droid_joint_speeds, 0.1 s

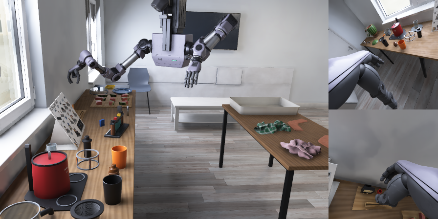R joints 28 36 92 -2 -109 67, 492 -586 315, 1 1 -100, 15 -99 -1, 39, tips 15 20 124, 23 74 126, 5 74 125, -11 40 66, -27 38 59. L joints -25 133 126 52 -26 88, 517 347 406, 0 0 -100, -100 0 0, 96, tips 15 12 123, 26 -105 124, 5 -106 125, -16 -106 122, -40 -102 103. Torso joints 774. Base. Camera 2163 917 743, -88 -39 -28, -42 91 3

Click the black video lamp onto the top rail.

[-0.28, 0.16, -0.04, 0.28, 0.40, -0.01, 0.61, -0.001, 0.011, 0.000, -0.002, -0.012, 0.000, 0.000, -0.014, -0.001, 0.000, 0.000, 0.000, 0.000, 0.000, 0.000, 0.00, -0.01, 0.01, 0.00, -0.01, -0.01, 0.00, 0.000, 0.000, 0.000, 0.000, 0.000, 0.000, 0.000, 0.000, 0.000, 0.000, 0.000, 0.000, 0.000, 0.000, 0.000, -0.001, 0.000, 0.000, 0.00]
